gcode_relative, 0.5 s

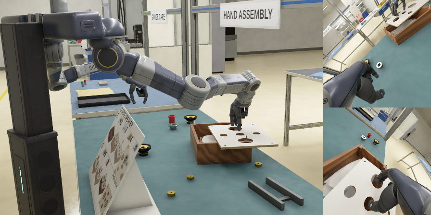R 633 -323 949, 0 0 -100, 64 77 0, 55, tips 15 11 124, 24 81 125, 6 82 125, -10 40 67, -21 39 60. L 562 230 988, 0 0 -100, -77 64 0, 22, tips 15 -21 124, 15 -72 125, 7 -44 74, -10 -40 66, -22 -40 59. Base. Camera -630 -1220 1412, 66 71 -24, 73 -69 -4

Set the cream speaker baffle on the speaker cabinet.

T1 G91 G1 X3.9 Y-0.5 Z-6.3 A0.0 B0.1 C-0.5 S32.5
T1 M100 (thumb) 0.9 24.2 -2.9
T1 M100 (index) -1.2 -15.5 -1.0
T1 M100 (middle) 0.0 -14.6 -1.9
T1 M100 (ring) 0.2 1.0 -3.1
T1 M100 (little) 0.1 0.1 -3.2
T2 G91 G1 X0.0 Y0.0 Z0.0 A0.0 B0.0 C0.0 S22.3
